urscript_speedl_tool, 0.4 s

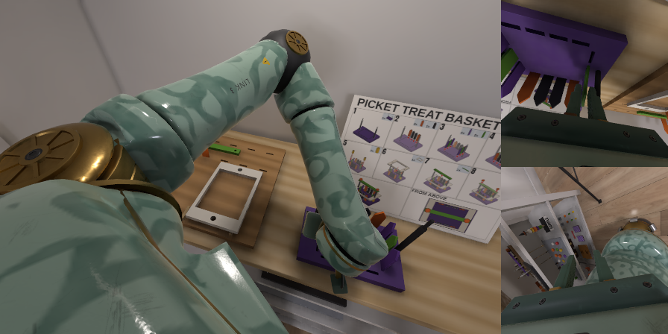R 241 832 -274, 21 76 62, -37 65 -67, 34. L 176 467 250, 17 82 55, -95 -2 31, 13. Base. Head 54 47. Camera 1370, 0 73 69, 100 0 0

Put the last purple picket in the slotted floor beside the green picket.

speedl(in_tool([0.000, 0.000, 0.000, 0.00, 0.00, 0.00]), a=5) # right
rq_move(177) # right
speedl(in_tool([-0.085, -0.005, -0.120, 0.00, 0.00, 0.00]), a=5) # left
rq_move(225) # left
set_base([0.000, 0.000, 0.000])
set_head([0.00, 0.00])
